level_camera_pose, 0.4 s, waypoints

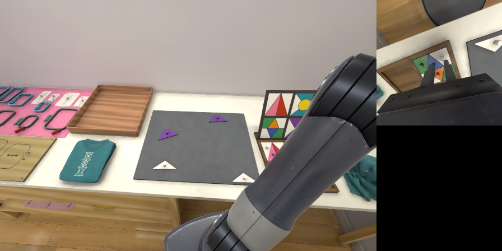R 392 627 319, 0 100 0, -100 0 9, 25. Base. Camera 690, 0 73 69, 100 0 0
R598657330500600500400500509025 B500500500

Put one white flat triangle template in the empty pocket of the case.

R559659332500600500401500487025
